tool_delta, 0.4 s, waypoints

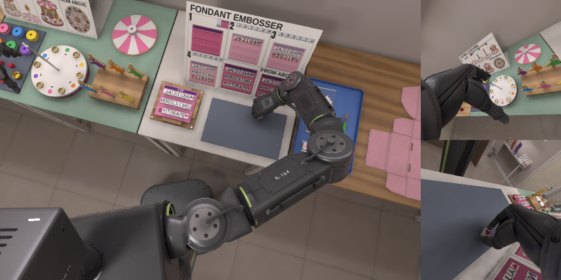R 174 882 271, 0 100 0, -95 0 -31, 8, tips 12 23 104, 13 52 105, 6 36 62, -8 34 55, -18 33 50. L -499 559 291, 0 100 0, 17 0 -99, 81, tips 13 10 103, 18 -89 104, 3 -90 105, -11 -90 102, -24 -88 86. Base. Camera 909, -1 98 20, 100 1 0

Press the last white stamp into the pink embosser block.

R499501485500499501492t501515496i502487496m500500495r500500497l501500497 B500500500
